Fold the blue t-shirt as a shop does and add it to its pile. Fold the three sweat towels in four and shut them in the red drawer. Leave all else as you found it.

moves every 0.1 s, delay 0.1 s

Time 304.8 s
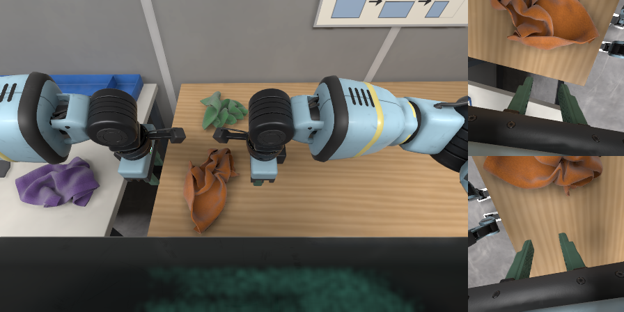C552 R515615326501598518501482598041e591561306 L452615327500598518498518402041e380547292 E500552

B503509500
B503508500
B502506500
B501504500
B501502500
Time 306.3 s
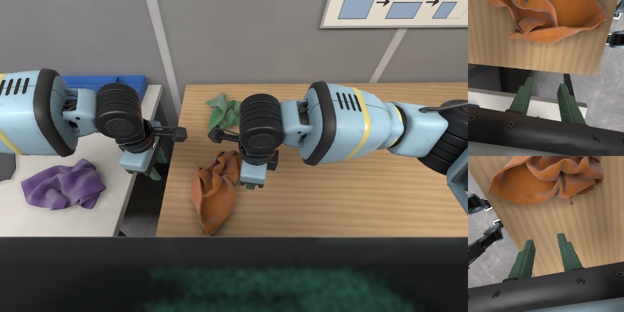C552 R510618323501599514522486597036e585565307 L453618332502599512478512403038e384548295 E500552

R485507491497517502500 L500508517496517501500
R486508492497517502500 L501508517496517501500
R486508492497517502500 L501508517495517501500
R485508491497517502496 L501508517495517501500
R485509492498517502500 L502509516496517502500
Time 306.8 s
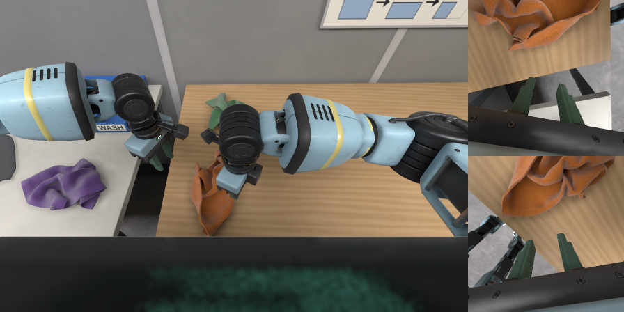C552 R502622318502600508552492585036e577571307 L453622342502600501448502414035e390550300 E500552

R485509493498516502500 L503509515496517501496e518502511
R484510494498517502500 L505510514496517500500
R484511495498517503497 L507511514497517500495
R484512496499517503500 L510513512496516499500
R484513497499518502500 L512513512496515498500
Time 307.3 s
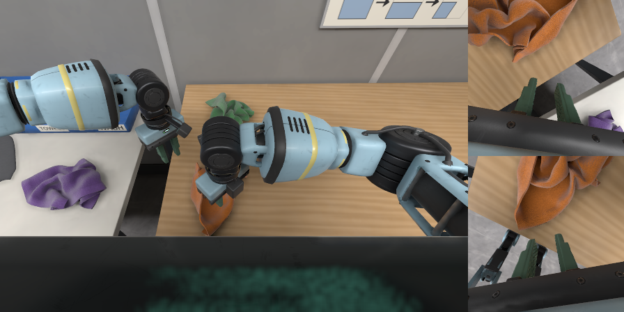C552 R493628315499600505577498564029e570578306 L456628350501600493424496435029e401554305 E500552

R483514497499518502500 L513513511497515498500
R483514498500517502497e486510496 L513514510497516498497
R483514498500517502500e486509496 L514514511497516498500
R483515499500518503500e486511495 L514515510497515498500
R483515498499518503500 L514514510497515498500
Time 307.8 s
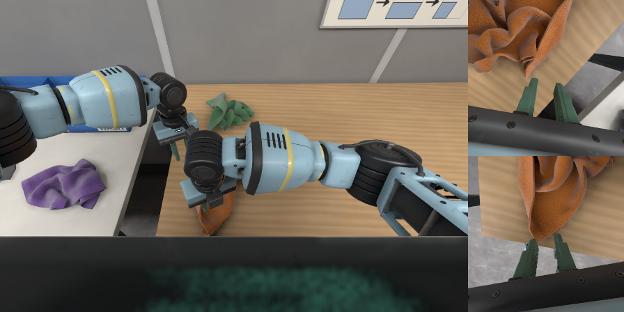C552 R484636313497600505593501536026e562584303 L464635356501599485408495460026e414560309 E500552

R484514498499517502500 L514513510497515498500
R486510499500513502500 L511510509498512499500
R490508499500510501497 L508508506498509499497
L504504503
R499501500
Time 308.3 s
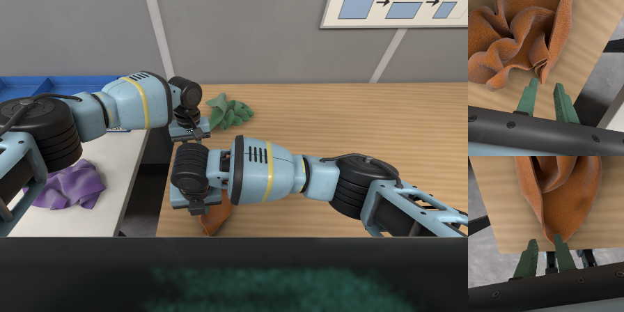C552 R477642313495600505599504511023e556588300 L469641360500598480402497481023e426564311 E500552

L500500500501500500500
hold
hold
hold
R500506499500499499500 L502506499502499505497
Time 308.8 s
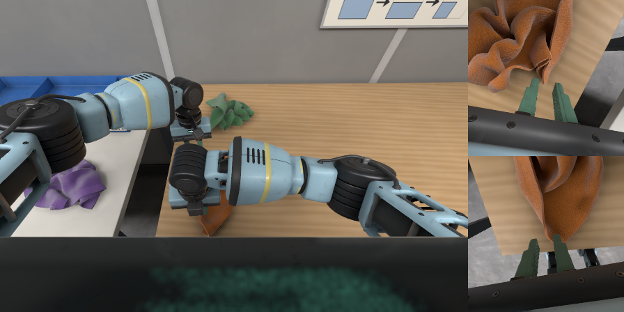C552 R477642313495600505599504511023e556588300 L469641360500598481402497482023e426564311 E500552

R500511498500497497497 L504512498504498510494
R500513497500495495500 L505515497506497513500
R499511498500495495500 L504514498506496513497
R499512498499496495500 L504513497506497512500e521501501
R499511497499496496500 L504512497505497511500e520502500
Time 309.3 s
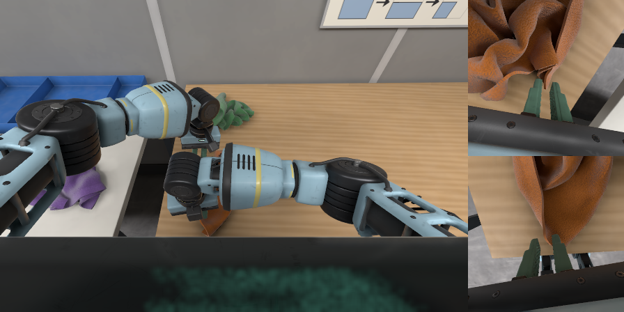C552 R477648312503600504598496518020e552589299 L472648358480597489406478475014e435566311 E500552

R500507498 L503507499503498507500
R500503499500499499497
hold
hold
hold
